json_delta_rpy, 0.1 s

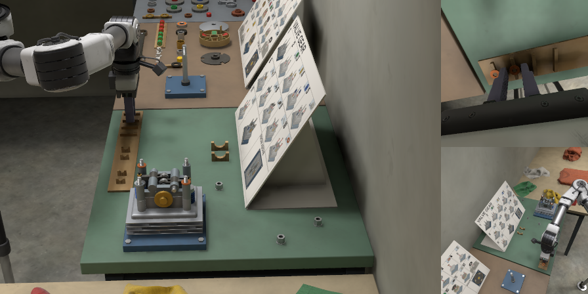R 542 80 28, 0 0 -100, 0 -100 0, 24. Base. Camera 749 -1532 890, 1 86 -51, 100 -2 -1

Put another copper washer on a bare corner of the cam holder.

{"arm": {"grip": 0.00}}
